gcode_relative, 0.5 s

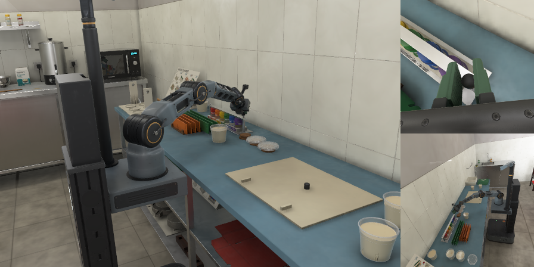R 734 397 936, 61 55 -57, 67 -74 0, 18. Base. Camera -252 -1195 1390, 39 87 -30, 91 -42 -4

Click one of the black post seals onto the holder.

G91 G1 X0.9 Y0.7 Z-26.2 A0.0 B0.0 C0.0 S0.0
